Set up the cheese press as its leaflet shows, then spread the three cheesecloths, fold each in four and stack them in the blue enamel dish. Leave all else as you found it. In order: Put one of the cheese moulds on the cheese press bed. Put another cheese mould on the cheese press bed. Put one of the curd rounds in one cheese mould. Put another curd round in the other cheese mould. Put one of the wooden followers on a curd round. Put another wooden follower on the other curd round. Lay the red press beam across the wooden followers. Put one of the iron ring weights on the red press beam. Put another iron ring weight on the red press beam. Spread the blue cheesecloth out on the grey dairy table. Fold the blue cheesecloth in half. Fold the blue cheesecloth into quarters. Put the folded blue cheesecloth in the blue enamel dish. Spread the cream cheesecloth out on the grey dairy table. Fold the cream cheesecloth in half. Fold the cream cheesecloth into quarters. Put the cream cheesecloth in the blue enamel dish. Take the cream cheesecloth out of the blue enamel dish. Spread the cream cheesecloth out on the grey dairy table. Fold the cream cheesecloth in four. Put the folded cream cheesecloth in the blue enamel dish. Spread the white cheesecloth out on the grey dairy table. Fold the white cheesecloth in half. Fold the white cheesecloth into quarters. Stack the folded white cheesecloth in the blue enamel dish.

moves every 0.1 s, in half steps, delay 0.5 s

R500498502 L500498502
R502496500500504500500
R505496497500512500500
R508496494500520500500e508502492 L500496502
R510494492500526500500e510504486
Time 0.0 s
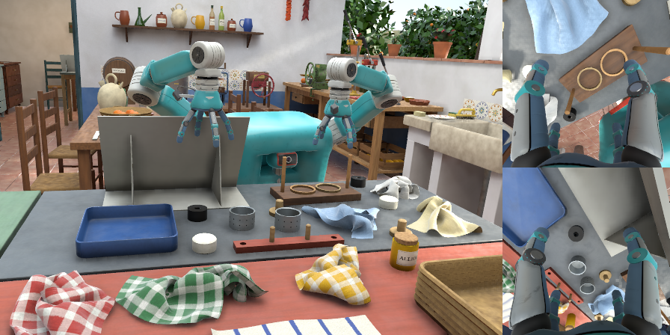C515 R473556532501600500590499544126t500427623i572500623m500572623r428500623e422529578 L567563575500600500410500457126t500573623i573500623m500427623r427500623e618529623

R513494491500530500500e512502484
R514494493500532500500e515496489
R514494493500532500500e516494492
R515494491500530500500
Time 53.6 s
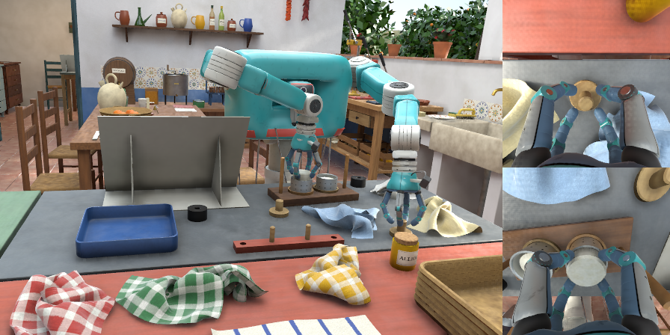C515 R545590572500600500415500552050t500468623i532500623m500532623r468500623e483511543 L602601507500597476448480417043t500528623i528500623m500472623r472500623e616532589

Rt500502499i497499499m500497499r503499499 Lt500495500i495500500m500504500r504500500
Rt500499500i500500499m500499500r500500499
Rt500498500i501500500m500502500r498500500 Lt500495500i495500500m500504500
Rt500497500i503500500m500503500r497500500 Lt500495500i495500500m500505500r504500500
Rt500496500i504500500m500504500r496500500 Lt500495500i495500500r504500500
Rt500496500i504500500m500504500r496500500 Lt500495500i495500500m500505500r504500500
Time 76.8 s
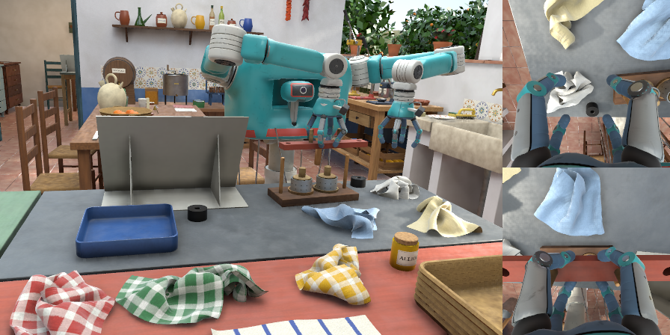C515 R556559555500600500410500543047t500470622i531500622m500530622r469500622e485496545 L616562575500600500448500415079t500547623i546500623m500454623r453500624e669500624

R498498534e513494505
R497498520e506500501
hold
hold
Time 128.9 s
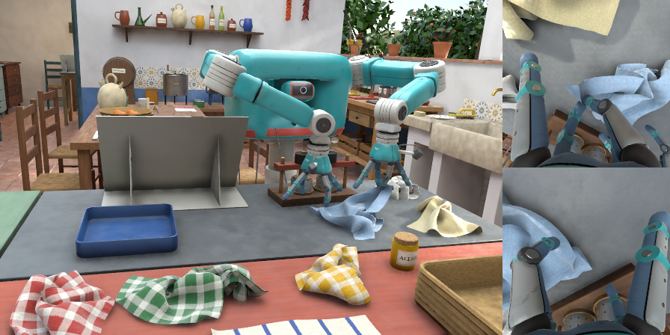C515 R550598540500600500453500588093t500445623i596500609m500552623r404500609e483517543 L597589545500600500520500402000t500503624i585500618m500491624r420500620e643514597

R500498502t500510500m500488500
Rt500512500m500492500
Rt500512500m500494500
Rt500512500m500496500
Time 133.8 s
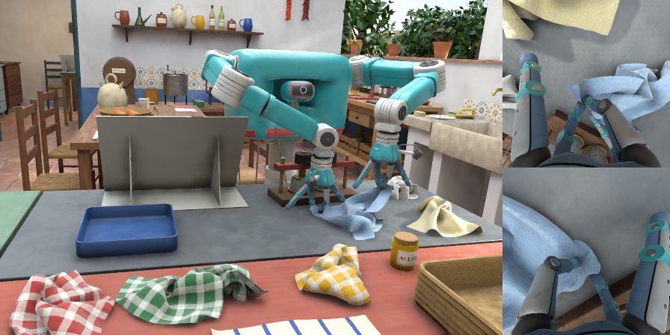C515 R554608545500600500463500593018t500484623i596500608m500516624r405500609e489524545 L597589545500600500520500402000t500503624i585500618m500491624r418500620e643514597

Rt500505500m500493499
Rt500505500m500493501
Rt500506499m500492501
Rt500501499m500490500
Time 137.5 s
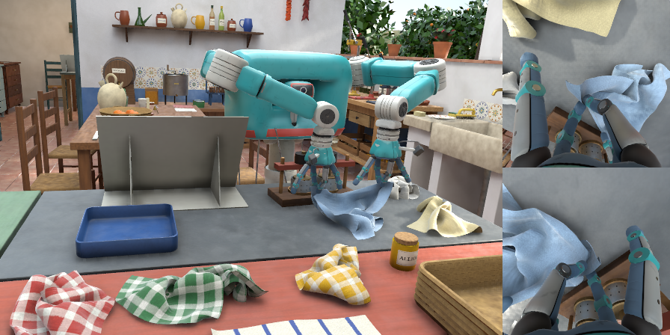C515 R552590541500600500462500592000t500493624i576500622m500505626r425500622e484511543 L597584544500600500525500403000t500503624i585500618m500491624r417500619e643511597

R493438480500494500500 L493444494500488500500
R492438482500494500500 L493446496500492500500
R492438484 L495444497500494500500
R491438485 L493444496500496500500
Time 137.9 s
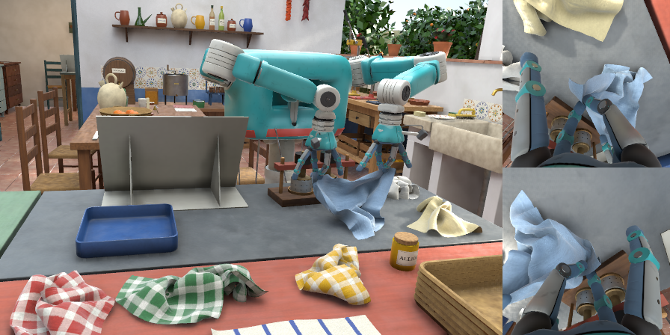C515 R551577536500600500457500590000t500493624i576500622m500505626r425500622e481505543 L597572542500600500535500406000t500503624i585500618m500491624r417500619e642505597

R491436487 L491444496500496500500
R490436489 L490446498500496500500e487470501
R490438491 L492444498500496500500e485468501
R488438491 L492444498500496500500
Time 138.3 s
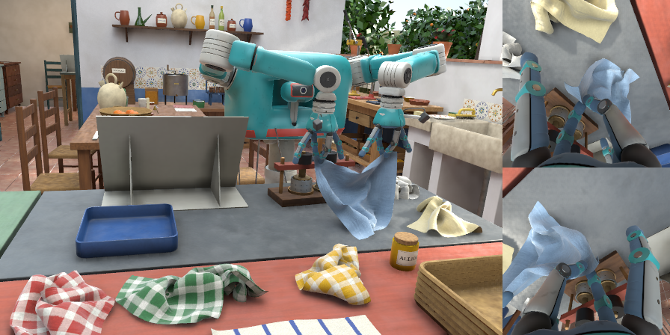C515 R549564532500600500454500589000t500493624i576500622m500505626r425500622e479499544 L596561540500600500541500409000t500503624i585500618m500491624r417500619e640499597

R490442491 L490450498500496500500
R492448492 L493454496
R493458494 L494462499500498500500
R495470497 L496474501
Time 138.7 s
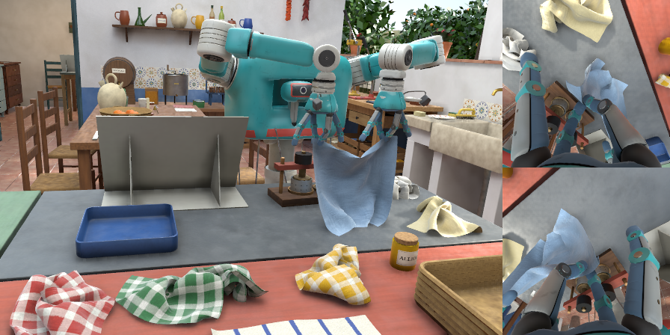C515 R547551529500600500454500589000t500493624i576500622m500505626r425500622e477493545 L594549539500600500544500410000t500503624i585500618m500491624r417500619e638493597

R496482499 L498486501
hold
hold
hold
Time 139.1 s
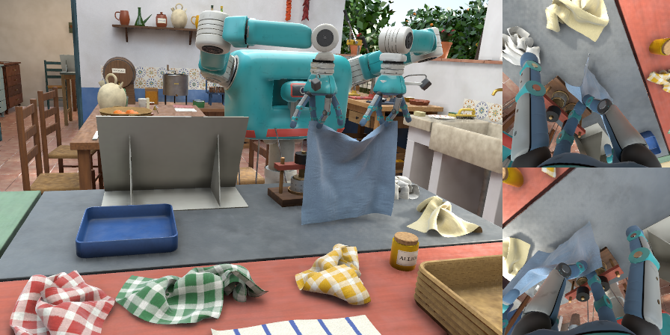C515 R545541527500600500454500589000t500493624i576500622m500505626r425500622e475488547 L592540538500600500546500411000t500503624i585500618m500491624r417500619e635489597

hold
hold
hold
hold
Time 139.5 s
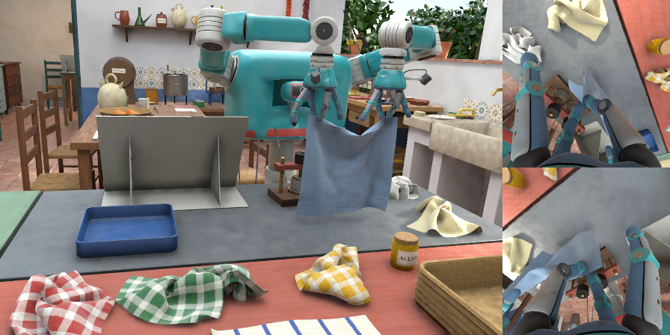C515 R545539527500600500454500589000t500493624i576500622m500505626r425500622e475487547 L592539538500600500546500411000t500503624i585500618m500491624r417500619e635488597

hold
hold
hold
hold
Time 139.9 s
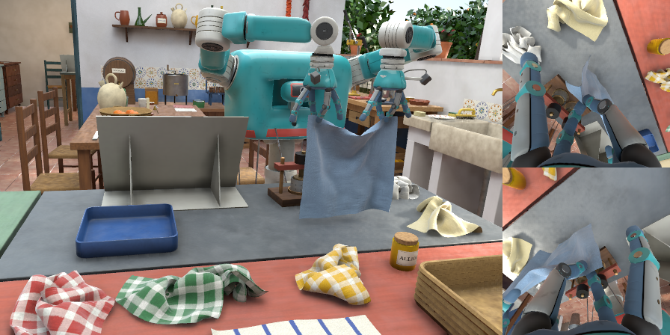C515 R545539527500600500454500589000t500493624i576500622m500505626r425500622e475487547 L592539538500600500546500411000t500503624i585500618m500491624r417500619e635488597

hold
hold
hold
hold
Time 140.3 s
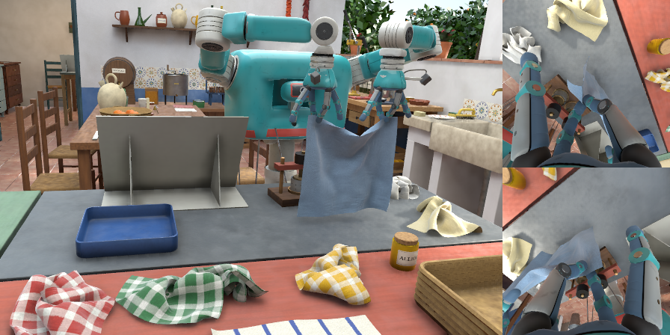C515 R545539527500600500454500589000t500493624i576500622m500505626r425500622e475487547 L592539538500600500546500411000t500503624i585500618m500491624r417500619e635488597

hold
hold
hold
hold
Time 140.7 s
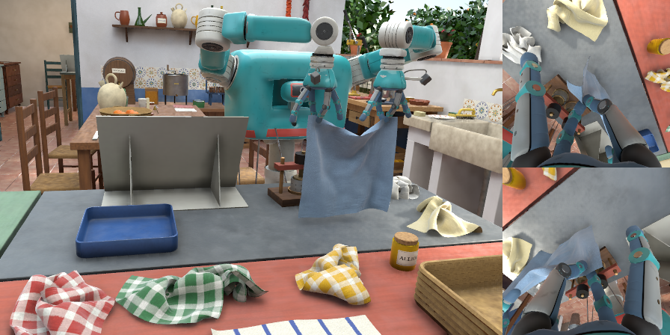C515 R545539527500600500454500589000t500493624i576500622m500505626r425500622e475487547 L592539538500600500546500411000t500503624i585500618m500491624r417500619e635488597

hold
hold
hold
hold
R499498489496500499500 L500496490494500499500
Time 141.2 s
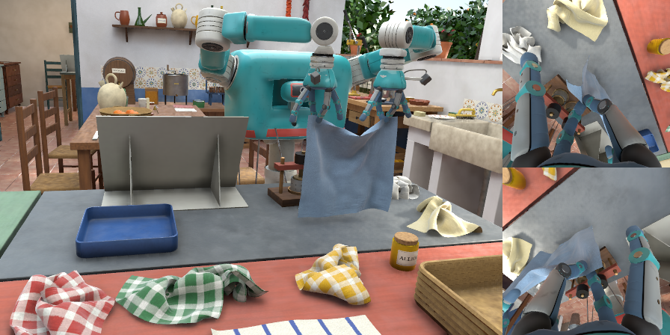C515 R545539527500600500454500589000t500493624i576500622m500505626r425500622e475487547 L592539538500600500546500411000t500503624i585500618m500491624r417500619e635488597

R498498473490502498500 L500498473488502497500
R498500456487502495500 L502498459483504496500
R497500446485502494500 L502500449479504495500
R496500441483504494500 L503500445477504494500
R498498442481504493500 L504500443475504494500
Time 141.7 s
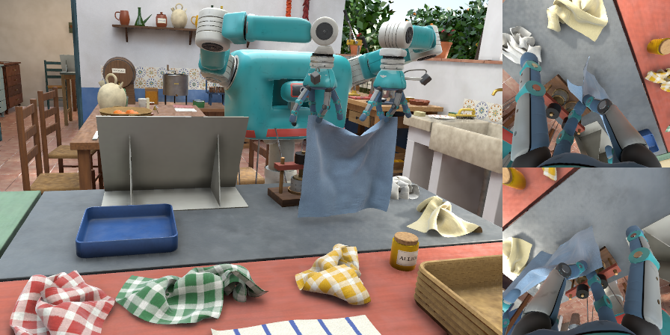C515 R545539526500600499454501589000t500493624i576500622m500505626r425500622e475487547 L592539537500600499546499411000t500503624i585500618m500491624r417500619e634488597

R497498444481504493500 L504498443475504494500
R497498444483504494500 L503500445477504494500
R495500443483504494500 L503500445477506494500
R498502442483502494500 L505500446475506494500
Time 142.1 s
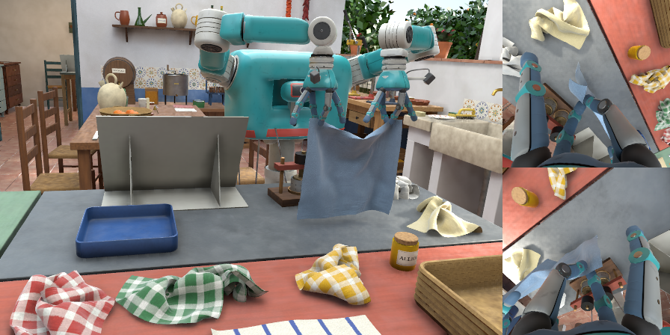C515 R545539514504599489456512589000t500493624i576500622m500505626r425500622e475488546 L593539526503599484543484411000t500503624i585500618m500491624r417500619e631489595

R498500442483502494500 L503498445474504496500
R497500444481504495500e506502499 L503498445476504496500
R495498443481504493500 L503500445477504494500
R497498444483504494500 L503502445477504494500
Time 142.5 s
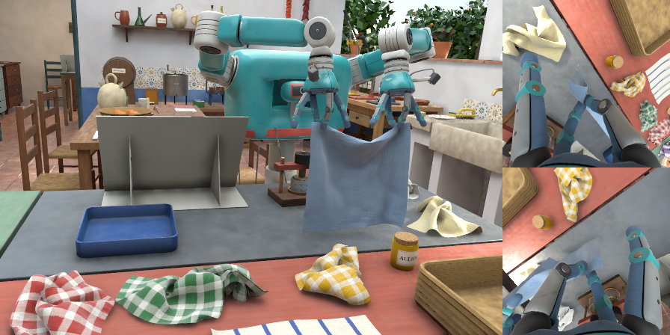C515 R544540501508597476460525588000t500493624i576500622m500505626r425500622e475490546 L594540513507594467539467414000t500503624i585500618m500491624r417500619e627491593

R496500448485504494500 L502500449477506494500
R497500454485502494500 L503498455481504495500
R498498465488502497500 L502498466484502496500
R498498475490502498500 L499500477488502497500
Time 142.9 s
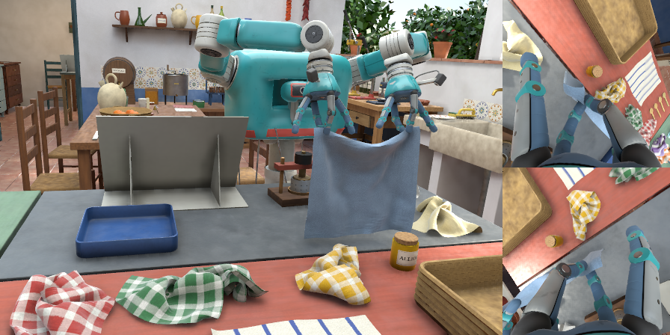C515 R544540488512592463463538585000t500493624i576500622m500505626r425500622e476491546 L595540500508587451535451420000t500503624i585500618m500491624r417500619e624494591

R499498487 L500500490494502499500
hold
L496500501m500539461
hold
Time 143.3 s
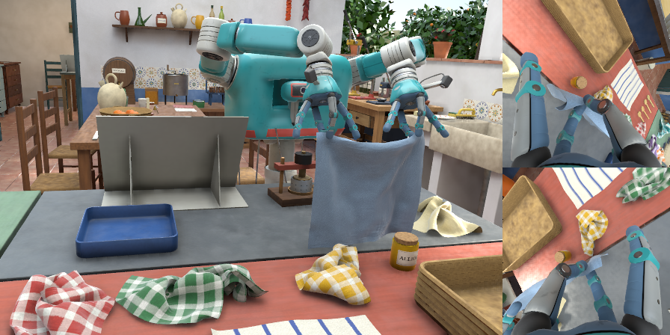C515 R543541477514588454467548581000t500493624i576500622m500505626r425500622e477494545 L595540490510578439531439427000t500503624i585500618m500491624r417500619e619498589

hold
hold
hold
Lm500539462
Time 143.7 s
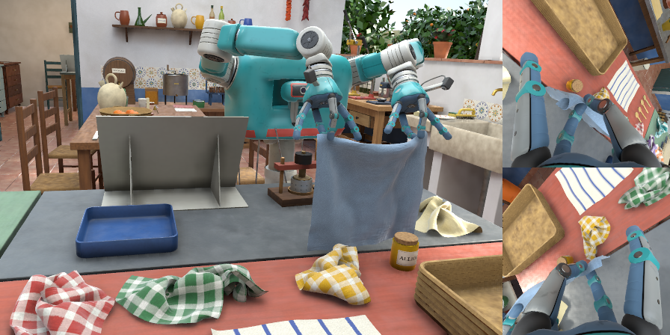C515 R543541475514587452467550580000t500493624i576500622m500505626r425500622e478494545 L595541488509577437530437428000t500504625i585500618m500492623r417500619e619498589

hold
hold
L500496502
hold
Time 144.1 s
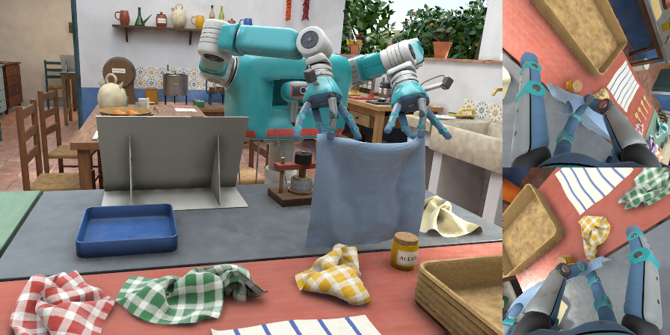C515 R543541476514587452467550580000t500493624i576500622m500505626r425500622e478494545 L595540488509577437530437428000t500504625i585500618m500493623r417500619e619498589

hold
hold
hold
hold
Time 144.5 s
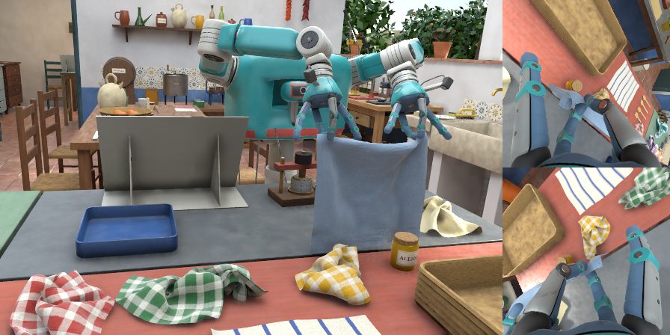C515 R543541476514587452467550580000t500493624i576500622m500505626r425500622e478494545 L595540488509577437530437428000t500504625i585500618m500494623r417500619e619498589

hold
R498504510502500500500 L498506510502500500500
R495514519506500501500 L495516519506500501500
R491526529510502502500 L495524530510498502500
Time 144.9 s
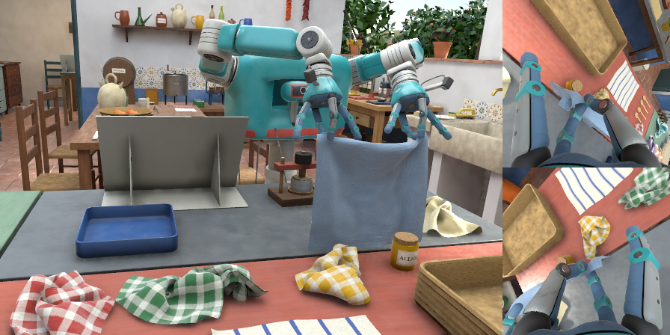C515 R543541476514587452467550580000t500493624i576500622m500505626r425500622e478494545 L595540488509577437530437428000t500504625i585500618m500494623r417500619e619498589

R489532536512502503500 L493530535512498503500
R489534538512500503500 L492534539512498503500
R489534538512500503500 L492534539510500502500
R489534538510502502500 L493534537510500502500
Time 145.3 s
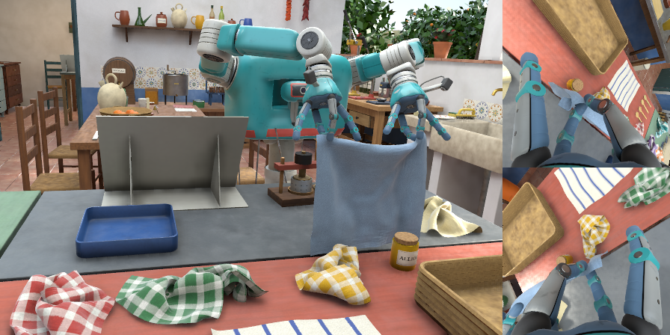C515 R543542477514588454467548581000t500493624i576500622m500505626r425500622e477495545 L595542490509578438530439427000t500504625i585500618m500494623r417500619e620499589

R490534539510502502500 L490536539512500503500
R490536539512500503500 L490534539516500502500
R490536539514500503500 L491534537516500502500
R490534539512500503500 L489534536516500502500
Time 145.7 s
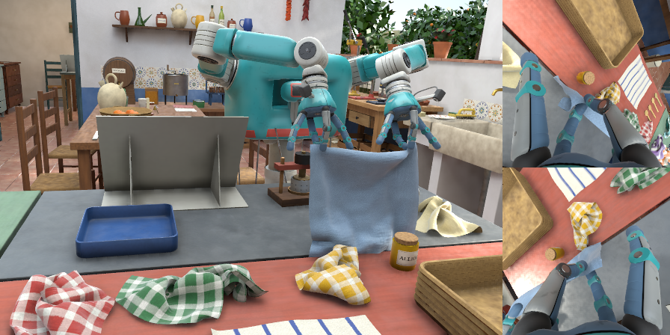C515 R541550485511592461467540585000t500493624i576500622m500505626r425500622e473496544 L593550498508583445532445423000t500504625i585500618m500494623r417500619e625499590

R490534539510500502500 L490534539514500501500
R490534539510500502500 L490534539512500503500
R490534539510500502500 L491534537512500503500
R490534539510500502500 L491534537514500501500
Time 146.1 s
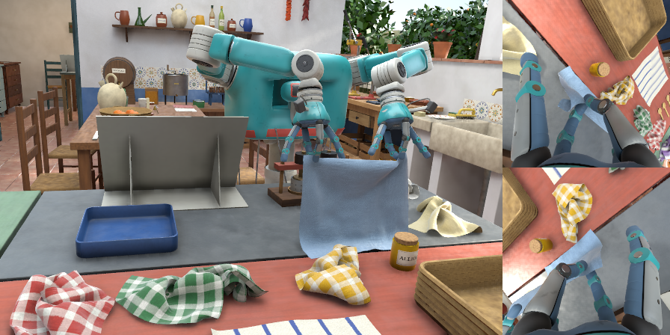C515 R539559493509595469467532589000t500493624i576500622m500505627r425500622e470499544 L591558506507588454533454418000t500504625i585500618m500494623r417500619e627501591

R489536538510500502500 L490536539514500501500
R489534536509500504500 L490536539512500503500
R490534539507500504500 L491534537512500503500
R492534539508500502500 L491534537512500501500
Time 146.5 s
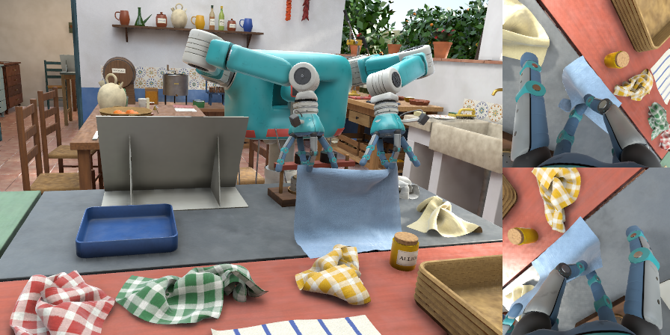C515 R537567501507597476466525591000t500493624i576500622m500505627r425500622e468501543 L590567514505592462534463414000t500504625i585500618m500494623r417500619e629504591

R490534539508500502500 L489534538512500501500
R490536539508500502500 L490534539510500502500
R490536539506500501500e496512499 L492536539510500502500
R490534539506500501500e498506500 L490536539510500500500
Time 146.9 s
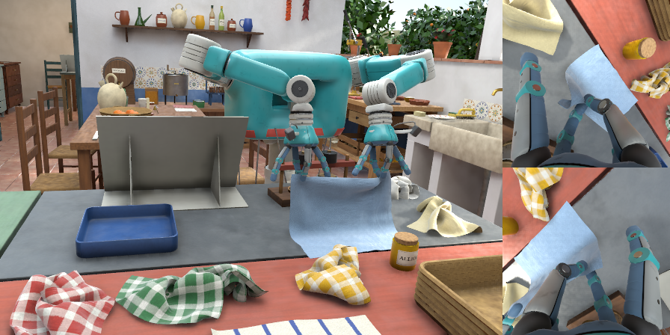C515 R535575509505598482466518592000t500493624i576500622m500505627r425500622e466505543 L588575522504596471534472410000t500504625i585500618m500494623r417500619e631507591

R490532539506500501500e496514499 L489534538510500500500
R490534541506500501500e496520499 L490534539510500502500
R490534539506500501500 L490534539510500502500
R490534539508500502500 L490534539510500502500e502516500
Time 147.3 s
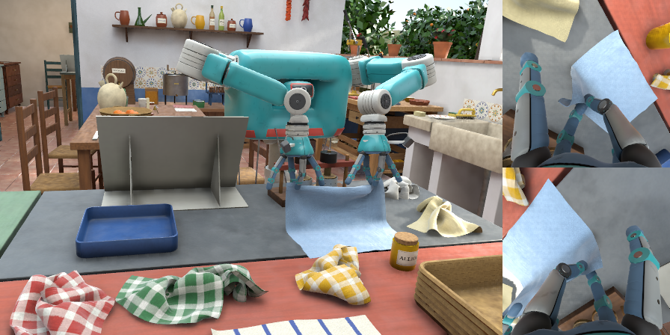C515 R533584517504599488465513593000t500493624i576500622m500505627r425500622e465508543 L586583530503598479535479409000t500504625i585500618m500494622r417500619e632510591

R490534539508500502500 L489534538512500501500e496512499
R490534541508500502500 L490534539510500500500
R489532543 L490532541508500502500
R489530543504500501500 L489530543508500502500
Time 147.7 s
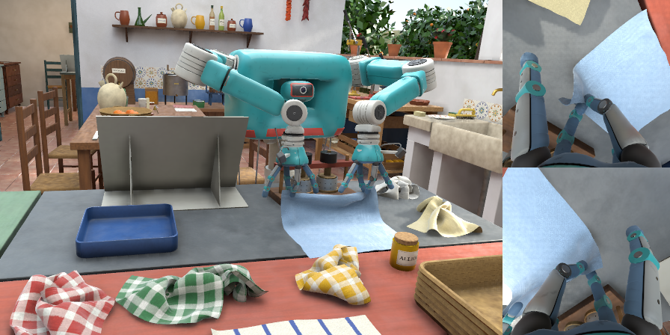C515 R531592525502600492465508593000t500493624i576500622m500506627r425500622e464511543 L584591538502599486535487407000t500504625i585500618m500494622r417500619e633514592

R489526543 L489528543506500501500
R490524541504500501500 L490524541506500501500
R491520537 L491522537506500501500
R493516529502500500500 L493516529506500501500
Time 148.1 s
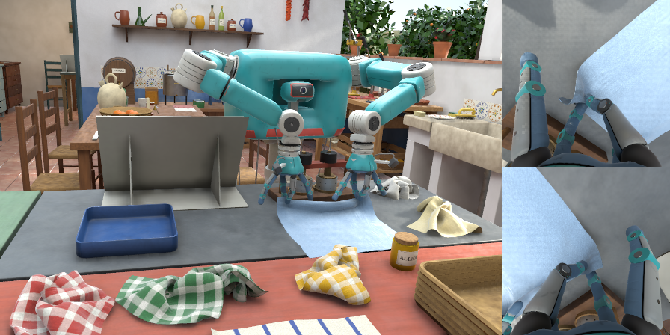C515 R529600534501600497465503594000t500493624i576500622m500506627r425500622e463515543 L582599547501600494535494407000t500504625i585500618m500494622r417500619e633517592

R495510521 L493510521
R497504512 L497504512
hold
R500498502
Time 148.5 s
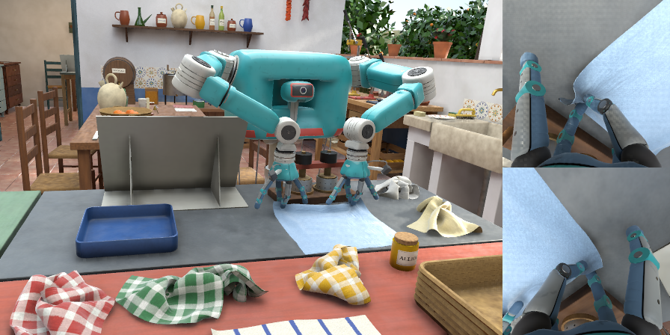C515 R527605542500600499465501594000t500493624i576500622m500506627r425500622e462518543 L580605555500600498535499406000t500504625i585500618m500494622r417500619e634521592

hold
hold
hold
Rt500528477i502500499m500458460r498500499 Lt500471475i501500499m500534468r497500498
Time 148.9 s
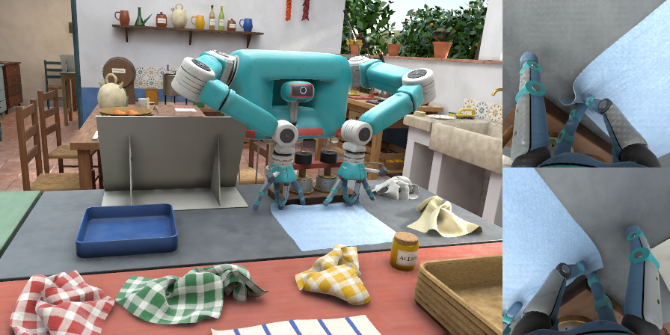C515 R526607545500600500465500594000t500493624i576500622m500506627r425500622e462520543 L579606558499600500535500406000t500504625i585500618m500494622r417500619e634521592

Rt500512489i510500495m500477480r490500495 Lt500488489i504500497m500517486r496500497
Rt500492498i512500493m500507496r485500491 Lt500510497i507500495m500493498r491500493
Rt500484500i514500491m500519498r486500491 Lt500518499i508500494m500483501
Rt500482501i511500492m500520497r489500492 Lt500519499m500479503r492500494
Rt500488501i510500493m500516500r492500494 Lt500513500m500485503
Rt500496500m500506500 Lt500504500i503500497m500494501
Rt500501500r497500497 Li503500497
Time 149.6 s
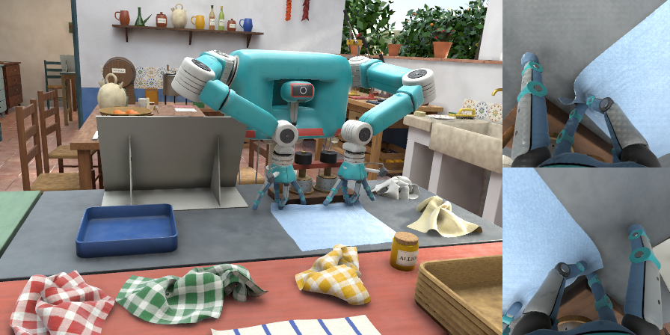C515 R526607545500600500465500594000t500493622i583500618m500506625r417500618e462520543 L579607558499600500535500406000t500507623i586500617m500495620r416500618e634521593

Rt500501500 Li504500497r497500497
Rr499500499 Lt500499500i503500497r497500497
hold
Li503500497r496500497
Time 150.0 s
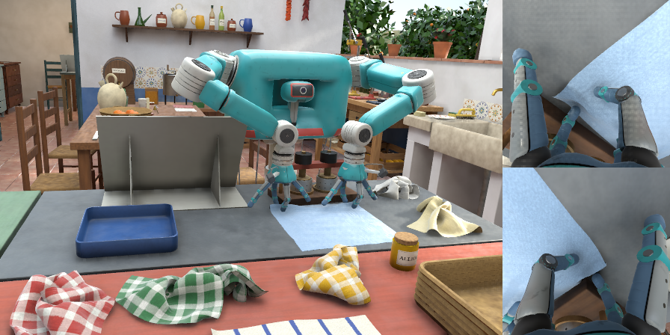C515 R526607545500600500465500594034t500476623i595500609m500523623r405500610e462520543 L579607558500600500535500406033t500524623i590500614m500477623r410500614e634522592

Li503500497
R498494501 L500494502500502498500r497500497
R498488500500502500500 L501488502r497500497
R497482495500506500500 L506482501500504500500r496500496
R497476495500508500500 L508476500500508500500r496500497
R497472495500508500500 L508472500500508500500
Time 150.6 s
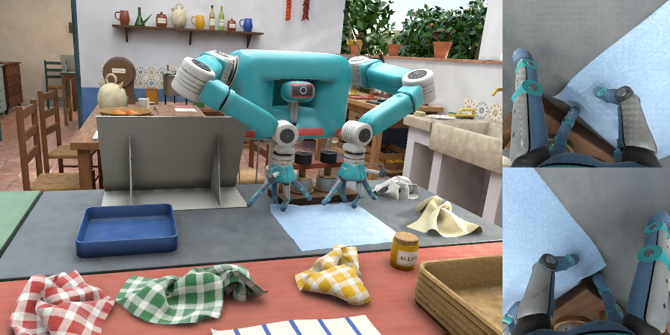C515 R526607545500600500465500594033t500477623i596500609m500523623r404500608e462520543 L579607558500600500535500406032t500523623i590500614m500477623r408500613e634522592

R495474495500506500500 L508474500500508500500
R495478495500506500500 L508478502500506500500
R497484497 L506484501500504500500
R498488500500502500500 L502488500
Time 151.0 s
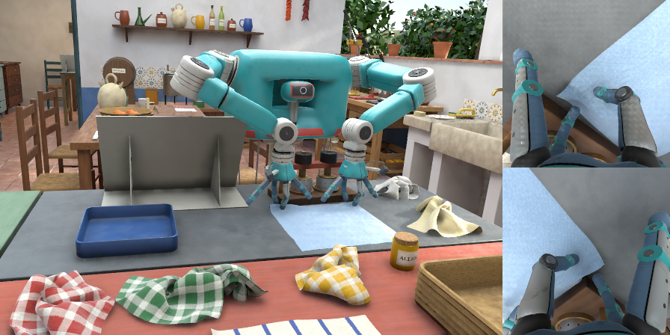C515 R526604544500600500469500595033t500477623i596500609m500523623r404500608e461518543 L580604558500600500532500405032t500523623i590500614m500477623r405500609e635519593

R500494500500502500500
hold
R500498502
hold
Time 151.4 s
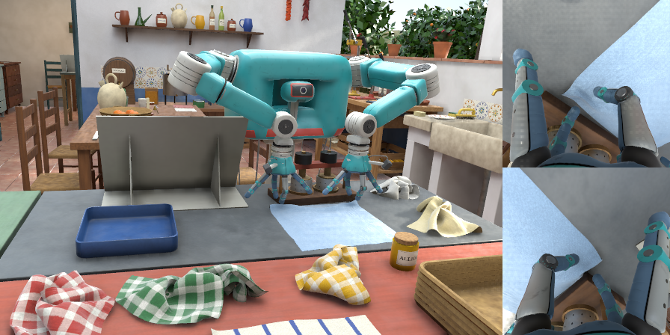C515 R525600543500600500473500596033t500477623i596500609m500523623r404500608e459515543 L582600558500600500527500404032t500523623i590500614m500477623r404500608e637517593

hold
R497502503t500503500m500497500 L501502504500502500500t500497500i506500495m500503500
R495508505500502500500t500505498i499500500m500492497r501500501e506498499 L504506509t500495498m500508497r501500501
R494514507500504500500t500502500i501500499m500497500r500500501e500502500 L507512514500504500500t500498500m500502500r501500500
R494516507500504500500t500506498i499500501m500491497r501500501 L506516516500504500500t500494498i502500498m500509497r501500501
R495520505500504500500t500499501i501500499m500502501r499500500 L505520514500504500500t500501501i502500498m500498501r499500499
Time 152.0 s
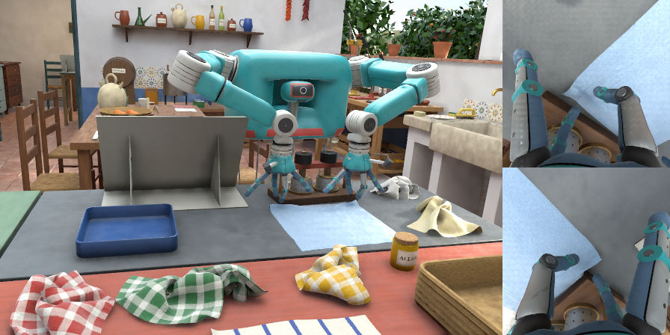C515 R525600543500600500473500596033t500477623i596500609m500523623r404500608e459515543 L582599557500600500527500404032t500523623i590500614m500477623r404500608e637516593

R495520503t500504499i499500501m500494498r501500501 L504520509t500496499i500500499m500507498r499500499
R497518503t500497502i501500499m500504502r498500498 L503518505t500503502i503500497m500496502r498500498
R500516502t500498501r499500499 L501518504t500502501r498500498
R500512502 L499514504i503500497
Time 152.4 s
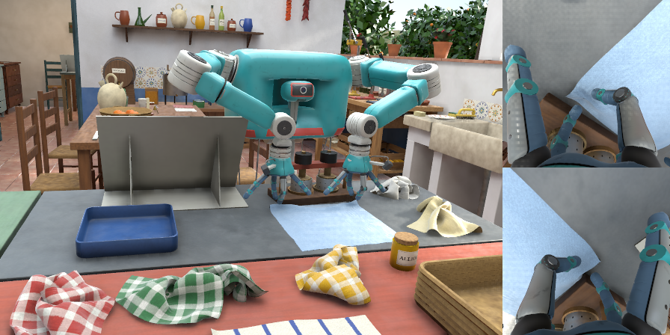C515 R524603544500600500476500597023t500481622i596500609m500518622r404500608e459516543 L583602560500600500525500403023t500519622i595500610m500482622r406500610e638517594

R500508502r499500499 L500510502i503500497
Li503500497
Lm500498501
hold
